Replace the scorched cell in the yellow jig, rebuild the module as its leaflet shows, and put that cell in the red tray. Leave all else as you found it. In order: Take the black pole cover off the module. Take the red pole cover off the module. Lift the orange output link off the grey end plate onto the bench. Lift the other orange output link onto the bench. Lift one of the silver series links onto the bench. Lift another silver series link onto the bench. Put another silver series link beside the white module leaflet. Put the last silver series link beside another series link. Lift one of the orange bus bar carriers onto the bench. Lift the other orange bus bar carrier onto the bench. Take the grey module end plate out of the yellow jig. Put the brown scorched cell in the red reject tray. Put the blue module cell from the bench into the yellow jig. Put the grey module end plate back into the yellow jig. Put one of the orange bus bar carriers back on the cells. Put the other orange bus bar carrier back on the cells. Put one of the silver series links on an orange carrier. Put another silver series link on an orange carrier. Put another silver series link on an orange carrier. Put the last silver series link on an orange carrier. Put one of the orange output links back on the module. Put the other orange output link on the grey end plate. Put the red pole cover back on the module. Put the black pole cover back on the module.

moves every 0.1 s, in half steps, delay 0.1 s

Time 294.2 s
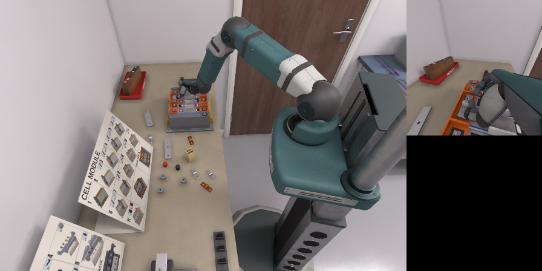C547 R462705511434575503504500600006t518532607i518562608m506544571e525591446

Rm500500502
Rm500500502
hold
Rm500500502
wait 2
R504490483i500501500
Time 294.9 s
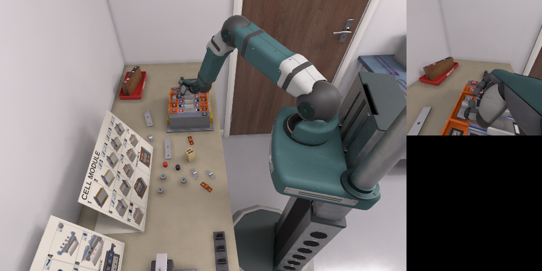C547 R462705511434576503504500600006t518532607i518562608m506544574e525591446

R511482464500498500500
R517484437500496502500
R522494414500494502500
R526500401500492502500
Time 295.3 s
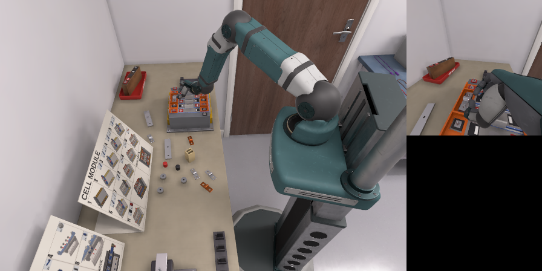C547 R465702504434575502503500600007t518532607i518563608m506544574e525586444

R525500397500492500500
R525500395498492500500
R523502395498490502500
R523504397500490502500
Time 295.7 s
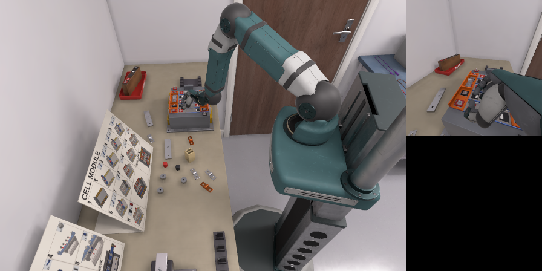C547 R471702483434575498498500600007t518532607i518563608m506544575e523579440

R523508397500488502500
R523514397498488502500
R523520395498488502500
R523522397498486500500
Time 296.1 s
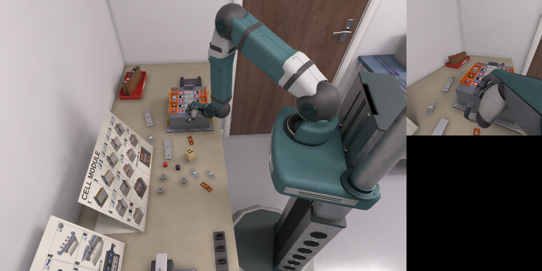C547 R477704461433574494490500600007t518532607i518563608m506544575e519579435

R523522397500486500500
R523522399500484502500
R523524399498484502500
R524530401498484502500
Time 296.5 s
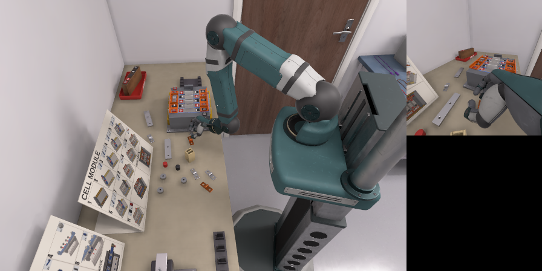C547 R483708440434573487480499598007t518532607i518563608m506544575e512585430

R522538406498482502500
R520554416500482502500
R517566427500484502500
R512562444498488500500
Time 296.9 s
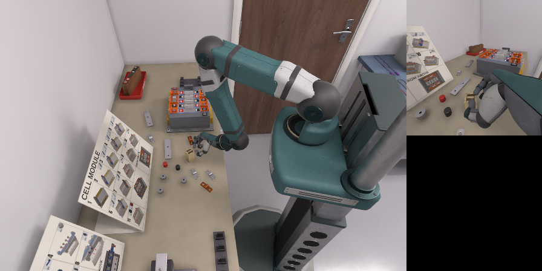C547 R488716420435573478468499595007t518532607i518563608m506544575e503599422

R508550460498490500500
R508540473
R505530479500496500500
R502520490
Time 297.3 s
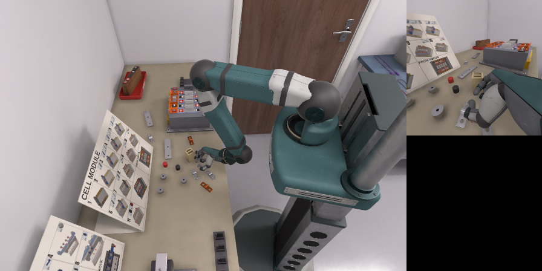C547 R491729410436572473461500592007t518532607i518563608m506544575e499616416

R501514496500498500500
hold
hold
hold
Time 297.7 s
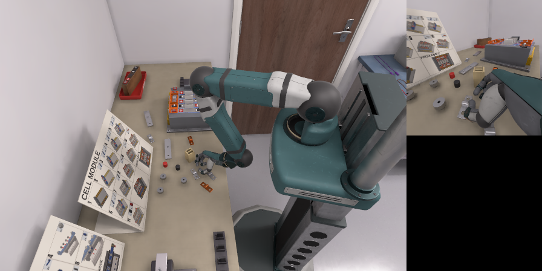C547 R491731409437572472460500592007t518532607i518563608m506544575e499618416

hold
hold
R487508496500498500500
R478516489500494500500
R478520489500494498500
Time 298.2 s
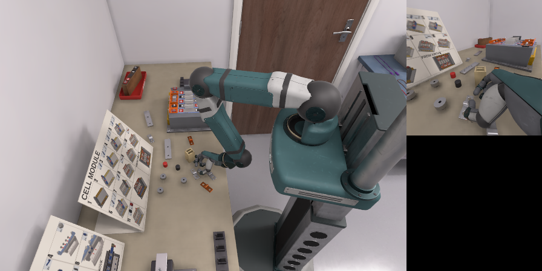C547 R489732409437572471459500591007t518532607i518563608m506544575e499618415

R485520494
R493516497500498500500
R498512498
R500506500
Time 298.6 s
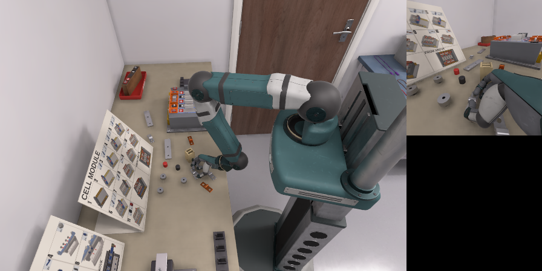C547 R486736407438572470456500590007t518532607i518563608m506544575e498620412

hold
hold
hold
Rt499505499i500495500
hold
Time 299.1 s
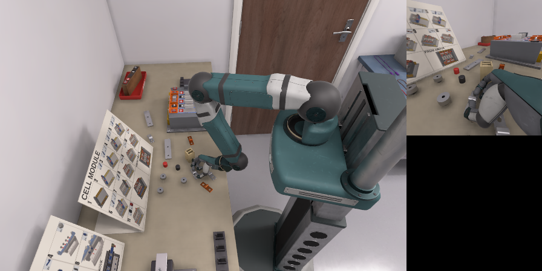C547 R487736407438572470456500590006t518532607i518563608m506544575e498621412

Rt500504500i501495500
Ri500495500
Rt500498499i500499499m500500499
Rt500500498i500498498m500500497
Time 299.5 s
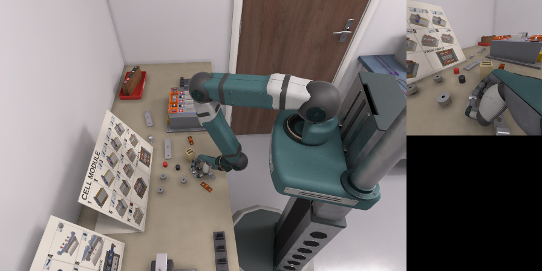C547 R487736407438572470456500590000t518535607i518558608m507544574e498621412

Rt501503497i501497497
Rm500500497
Rt501504499i501496499m500500497
Rt500504499m500500497
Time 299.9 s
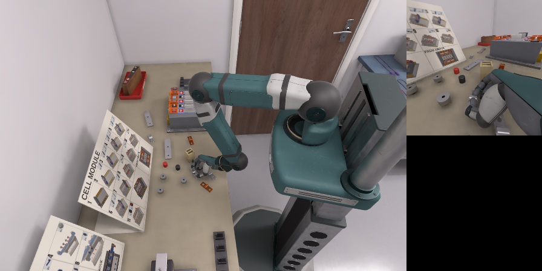C547 R487736407438572470456500590000t518535605i519557607m507544571e498621412

Rm500500497
Ri500495498m500500497
Rt500505498m500500497
hold
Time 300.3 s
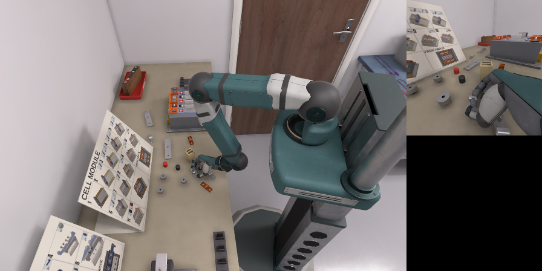C547 R487736407438572470456500590000t518535606i518557608m507544567e498621412

Rm500500497
R500494500
R500484500
R500476500m500501499
R500470500
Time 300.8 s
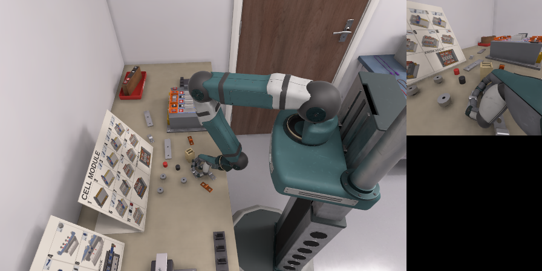C547 R487735407438572470456500590000t518536606i518557608m507544564e498619412

R500470500
R500474500
R500482500
R498488500
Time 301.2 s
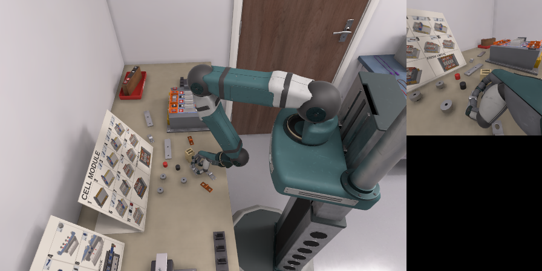C547 R487728407438572470456500590000t517536606i518557608m507545563e498613413

hold
hold
hold
R499482506500502500500
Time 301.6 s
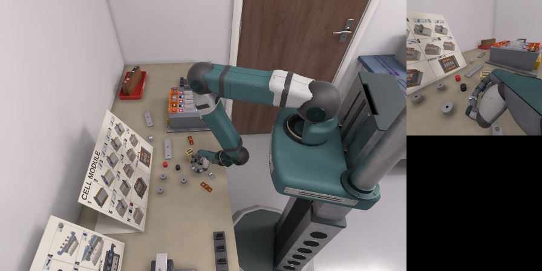C547 R486728407438572470456500590000t517536606i518557608m507545563e498612413

R496462515500504500500
R490442528500508500500
R486430543498512502500
R481436563498516502500
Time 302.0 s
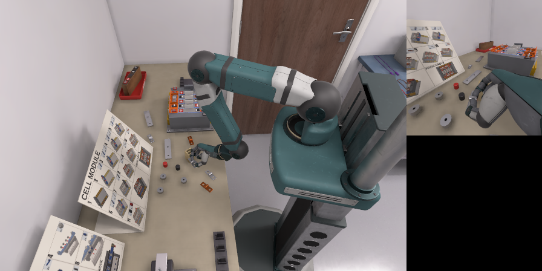C547 R485718412437572472460500592000t517536606i518557608m507545563e499604415

R475450578498518502500
R471464589499520504500
R470474595499520504500
R470478599498520502500
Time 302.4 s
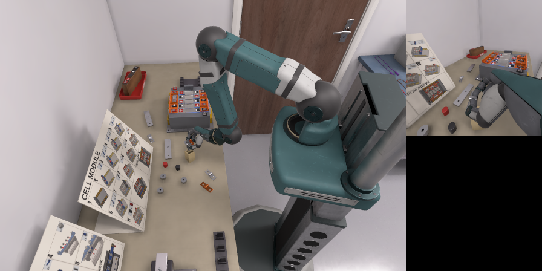C547 R479708429431570480473501596000t517536606i518557608m507545563e505589422

R472480599500518502500
R472480599501516504500
R472480599501516504500
R472482599499516504500
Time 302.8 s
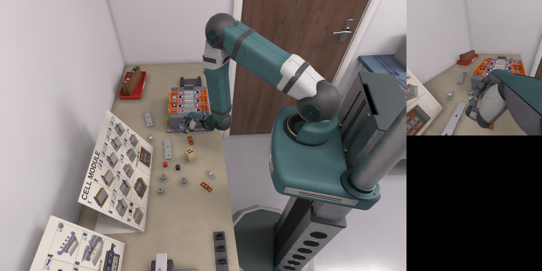C547 R472704450428568489485501599000t517536606i518557608m507545563e512583429

R472486599498514502500
R472492599500514502500
R471496601501512504500
R473498601501512504500
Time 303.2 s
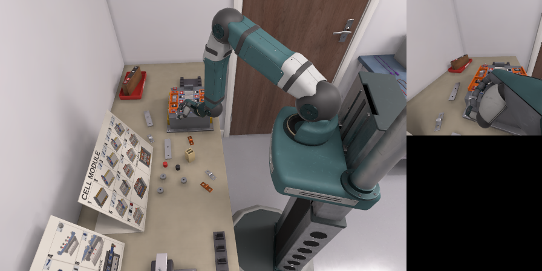C547 R465702470425566496495502600000t517536606i518557608m507545563e517581434

R476498597501512504500
R479502578500510502500
R486508559500506502500
R493514537500504502500
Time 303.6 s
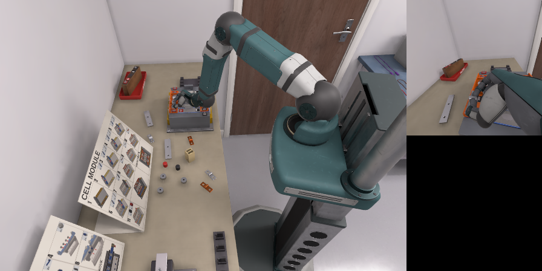C547 R459702488424564501502502600000t517536606i518557608m507545563e520586439

R499520518
R501518508
R503516504
R500508502500500500500
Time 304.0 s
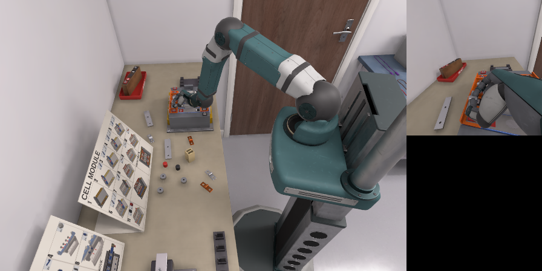C547 R458706492423564502504502600000t517536606i518557608m507545563e520590441

hold
hold
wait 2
R502508500498500498500
R502516500
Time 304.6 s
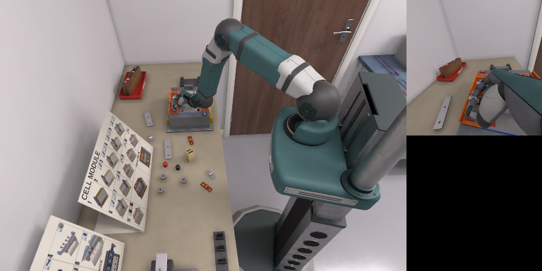C547 R458706492423564502504502600000t517536606i518557608m507545563e520591441

R502518500
R500514502
R500510502
R502508500t501504499i501495497
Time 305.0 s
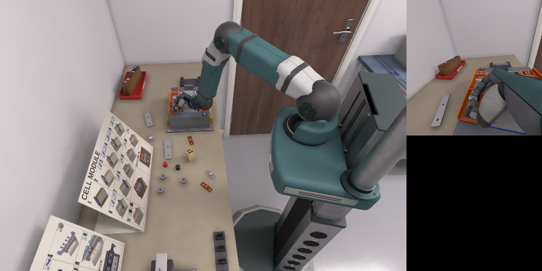C547 R458710492424565501504503600000t517536606i518557608m507545563e519594442

R500506500
hold
hold
hold
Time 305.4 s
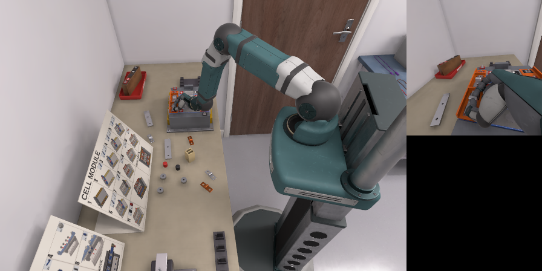C547 R458711492424565501504503600000t518535606i519556608m507545563e519595442

hold
Rt500502499i500498499
Rt499500500i500499500
Rt500498500i500502500
Rt500496501i499504500
Ri500503500
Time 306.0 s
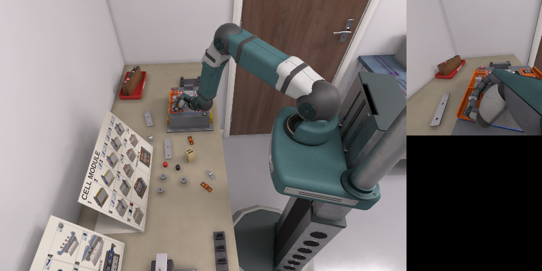C547 R458711492424565501504503600002t517534606i518557608m507545563e519595442

Rt500498500i500502500
R504496499
R510488501500502500500
R514480500t500501500i499502500m500499502
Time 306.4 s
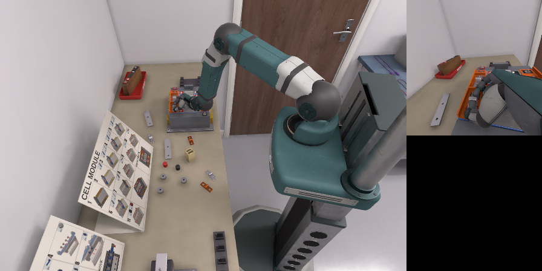C547 R459711492424565501504503600006t518531607i518560608m507545563e519595442

R518476497i500501500m500499506
R516476498500502500500i500501500
R512484498m500500506
R506490499m500500506
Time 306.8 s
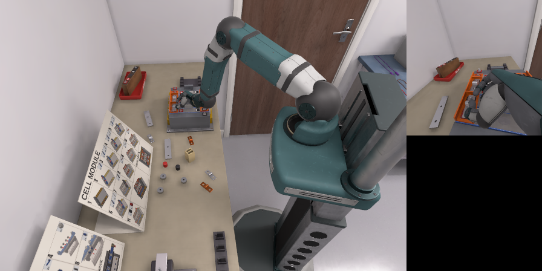C547 R462706492424565503506503600006t518532607i518561608m507544568e521590442

hold
hold
hold
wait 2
R486488490499494494500t500499500i500501500
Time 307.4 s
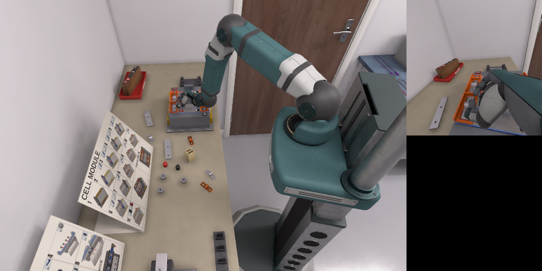C547 R463705492424565503506503600006t518532607i518562608m507544574e521588442

R472480476501488490500
R456484460504480483500
R444494450505474479500
R435498447505472477500
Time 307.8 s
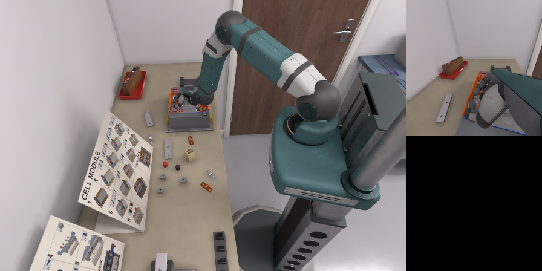C547 R456702486430571496495501600007t518532607i518563608m507544574e518584437

R437504445505472477500
R437510445505470479500
R437518443505470479500
R437534445505470479500
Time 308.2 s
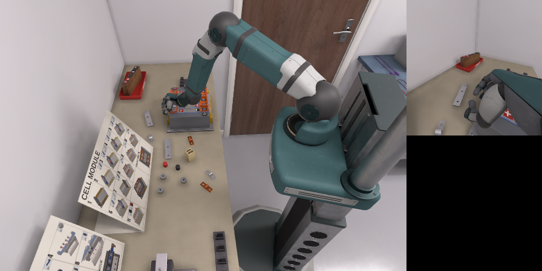C547 R445704475443581487477500597007t518532607i518563608m507544574e514583432

R442550448505472481500
R458568462504480487500
R476578477503488493500
R490572489
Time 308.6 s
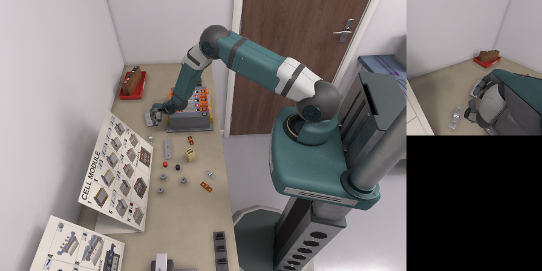C547 R434714465457588480458500591007t518532607i518563608m507544574e508592427

R497558496
R500544500
R502534500
R502524502
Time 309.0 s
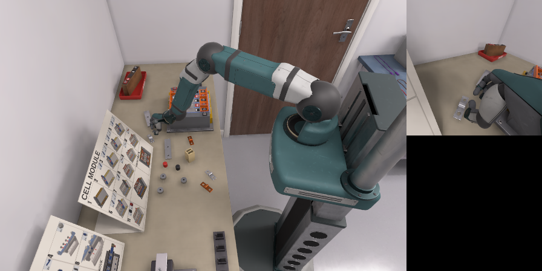C547 R433727463459589480456500590007t518532607i518563608m507544574e506605427

R500516502
R500508500
hold
hold
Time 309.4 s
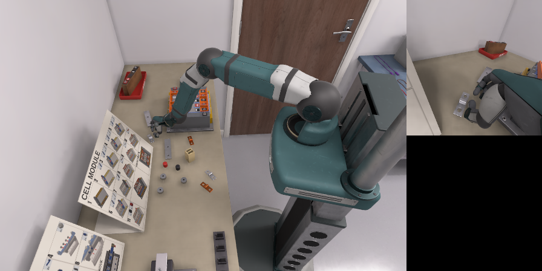C547 R433731464459589480457500590007t518532607i518563608m507544574e505608427

hold
hold
R489506496500498500500
R478514491
R478520489500498500500
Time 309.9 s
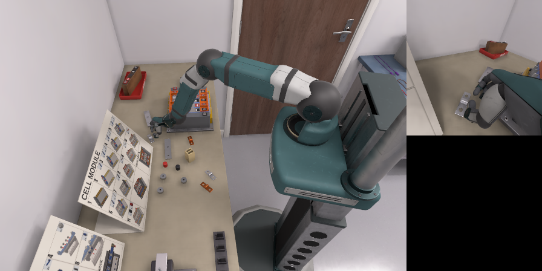C547 R432732463459589479456500590007t518532607i518563608m507544574e505609427

R487522492500498500500
R493516497
R498512500
hold
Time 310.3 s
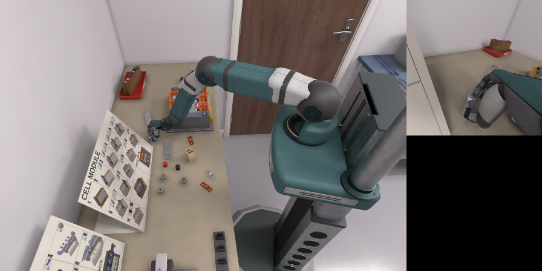C547 R429736461459589479455500589007t518532607i518563608m507544574e504614426

R500502500
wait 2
Rt500505500i500495500
hold
Ri501495500
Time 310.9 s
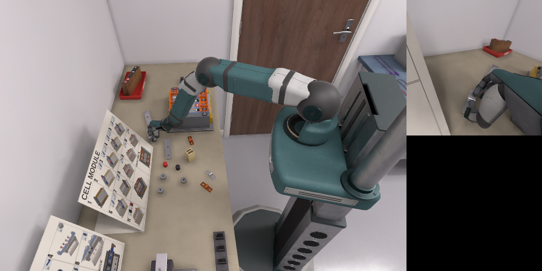C547 R429737462459589479455500589005t518533607i518562608m507544574e504615425

Ri501495500
Rt500498499i500498499
Rt500501498i500497498m500500498
Rt501503497i501497497m500500497
